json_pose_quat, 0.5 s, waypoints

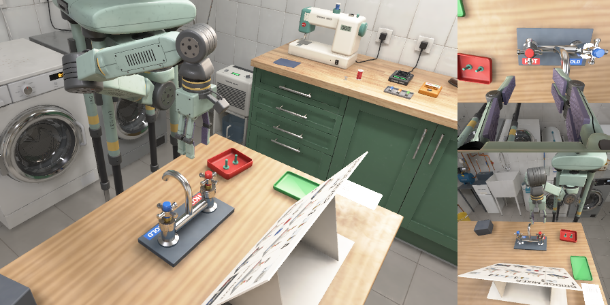R 678 -113 210, 1 0 -100, 30 -95 1, 59. Base. Camera 1291 -498 681, -65 52 -56, 59 80 6
{"arm": {"position": [0.678, -0.113, 0.210], "rotation": [0.003, 0.988, 0.152, 0.002], "gripper": 0.059}, "base": [0.000, 0.000, 0.000]}

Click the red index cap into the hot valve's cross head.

{"arm": {"position": [0.646, -0.137, 0.234], "rotation": [0.004, 0.989, 0.151, 0.004], "gripper": 0.120}}
